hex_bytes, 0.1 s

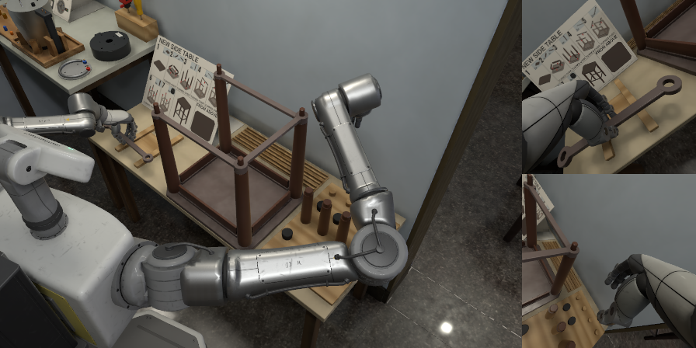R 222 797 878, 0 100 0, 24 0 97, 52, tips 13 16 134, 25 85 135, 7 85 135, -11 85 132. L -494 1131 1206, 1 100 1, -72 1 -69, 12, tips 16 -33 134, 26 -62 136, 7 -62 135, -11 -62 132. Base. Camera 1218, 0 74 67, 100 0 0

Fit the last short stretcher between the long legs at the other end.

8008008008008008007ED80080080080080080080080080080080080081E7F669B80E8048D5FF9800800800800800800800800800800800800800800800
